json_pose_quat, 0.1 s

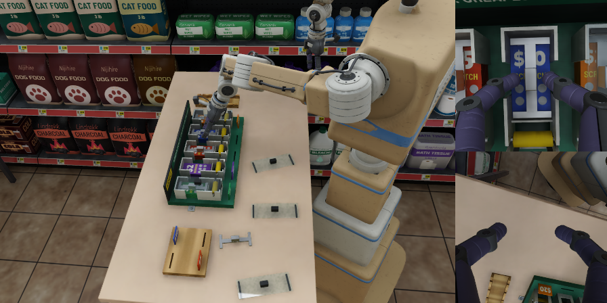R 326 -190 177, 0 0 -100, -70 71 1, 54, tips 0 -36 146, 0 35 146. L 552 193 58, 36 22 -91, 51 -86 0, 24, tips 0 21 146, 0 -20 147. Base. Camera -189 956 1051, 44 -53 -72, -80 -59 -6
{"right": {"position": [0.326, -0.190, 0.177], "rotation": [0.002, 0.381, -0.924, -0.002], "gripper": 0.054, "thumb": [0.000, -0.036, 0.146], "index": [0.000, 0.035, 0.146]}, "left": {"position": [0.552, 0.193, 0.058], "rotation": [0.058, -0.942, -0.258, -0.207], "gripper": 0.024, "thumb": [0.000, 0.021, 0.146], "index": [0.000, -0.020, 0.147]}, "base": [0.000, 0.000, 0.000]}

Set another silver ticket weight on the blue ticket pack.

{"right": {"thumb": [0.000, -0.035, 0.146], "index": [0.000, 0.036, 0.146]}, "left": {"position": [0.552, 0.193, 0.060], "gripper": 0.027, "thumb": [0.000, 0.022, 0.146], "index": [0.000, -0.022, 0.147]}}
